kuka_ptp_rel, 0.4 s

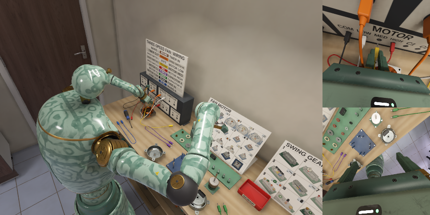R joints 150 74 -121 109 -118 129 -165, 401 -401 311, 0 1 -100, -47 -88 -1, 110. L joints 93 48 -108 91 59 -51 82, 642 288 63, 64 -1 -77, 0 -100 1, 11. Torso joints 307. Base. Camera -72 -697 932, 51 61 -60, 79 -62 4

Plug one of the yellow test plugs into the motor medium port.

R: PTP_REL {A1 -0.11, A2 -0.13, A3 0.03, A4 -0.09, A5 0.08, A6 -0.11, A7 0.08}
L: PTP_REL {A1 -0.66, A2 -3.27, A3 0.35, A4 -6.28, A5 2.20, A6 2.54, A7 -3.91}
L: GRIP(0.5)
